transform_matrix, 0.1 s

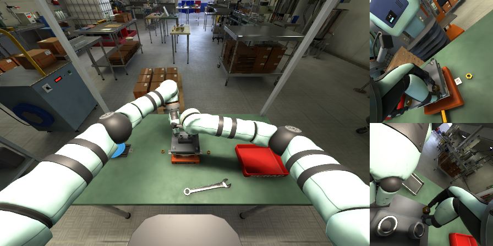R 505 -56 120, 1 0 -100, 91 -41 1, 12, tips 13 22 104, 12 57 106, 5 36 62. L 507 50 121, 0 -1 -100, 95 30 -1, 13, tips 13 -22 104, 13 -57 106, 5 -37 62. Base. Head 0 42. Camera 119 0 599, 69 0 -73, 0 -100 0
right matrix: 0.412 0.911 0.007 0.505 0.911 -0.412 -0.003 -0.056 0.000 0.008 -1.000 0.120; gripper: 0.012; thumb: 0.013 0.022 0.104; index: 0.012 0.057 0.106; middle: 0.005 0.036 0.062
left matrix: -0.305 0.952 -0.004 0.507 0.952 0.305 -0.005 0.050 -0.004 -0.006 -1.000 0.121; gripper: 0.013; thumb: 0.013 -0.022 0.104; index: 0.013 -0.057 0.106; middle: 0.005 -0.037 0.062
base: 0.000 0.000 0.000
head: 0.001 0.733

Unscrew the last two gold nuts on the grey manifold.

right matrix: 0.412 0.911 0.007 0.505 0.911 -0.412 -0.003 -0.056 0.001 0.008 -1.000 0.120; gripper: 0.005; thumb: 0.013 0.026 0.105; index: 0.012 0.051 0.106
left matrix: -0.313 0.950 -0.006 0.506 0.950 0.313 -0.005 0.050 -0.003 -0.007 -1.000 0.121; gripper: 0.005; thumb: 0.013 -0.026 0.104; index: 0.013 -0.051 0.106
